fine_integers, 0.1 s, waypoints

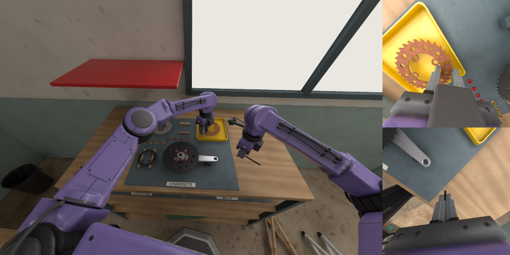R 471 -129 123, 0 0 -100, 89 -45 0, 4. L 637 55 51, -1 0 -100, -83 55 1, 29. Base. Head 13 46. Camera 130 17 598, 68 15 -72, 22 -98 0
47065,-12947,12315,26755,16415,-3,421,63685,5493,5053,14853,-27583,-103,2932,0,0,0,2198,7998

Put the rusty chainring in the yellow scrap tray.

47028,-12893,12324,26868,16197,48,0,64324,5291,4866,14641,-27805,-44,0,-62,-2,1,2053,8039
